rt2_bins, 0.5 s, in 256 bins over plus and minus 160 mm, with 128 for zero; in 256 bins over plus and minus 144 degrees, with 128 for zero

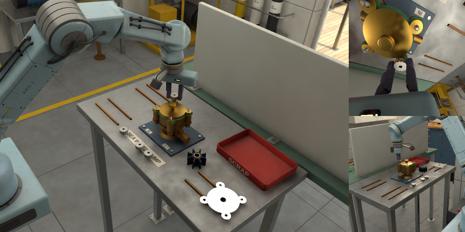R 610 -115 118, 0 0 -100, -58 82 0, 25. Base. Camera 31 -811 717, 52 61 -60, 78 -63 4

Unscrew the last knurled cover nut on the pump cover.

0 125 120 129 128 128 178 201 128 128 128
